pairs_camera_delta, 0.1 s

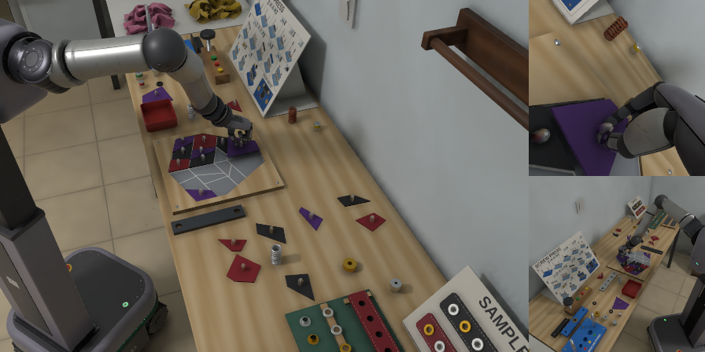R -69 -99 1527, 2 73 68, 95 -23 23, 2, tips 13 29 104, 14 49 106, 5 37 58, -8 35 51. Base. Camera 1002, -1 -73 -68

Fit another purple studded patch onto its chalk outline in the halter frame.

position x=+0 y=+6 z=+5 rotation rx=+0.9 ry=+1.9 rz=-0.1 grip=-2 thumb thumb_x=+1 thumb_y=+4 thumb_z=-1 index index_x=+1 index_y=-4 index_z=-1 middle middle_x=+0 middle_y=-1 middle_z=+0 ring ring_x=+0 ring_y=+0 ring_z=-1 | base forward=+0 left=+0 turn_left=+0.0
